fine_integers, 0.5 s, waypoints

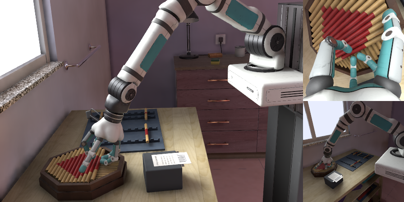R 707 204 58, 38 -1 -93, -91 17 -37, 20, tips 0 -19 133, 96 -31 141, 10 14 134, -10 14 134, -103 -33 138. Base. Camera 649 1249 588, -11 -94 -31, -99 13 -4
70733,20396,5812,-18258,21623,-3716,1961,0,-1905,13272,9584,-3150,14146,1015,1361,13379,-1032,1399,13360,-10280,-3344,13791,0,0,0

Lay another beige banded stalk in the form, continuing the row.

68003,16515,9098,-12633,25907,-1883,2355,0,-1892,13276,11172,-3622,12982,1199,1641,13276,-1118,1581,13257,-11288,-3632,12943,1,-2,0
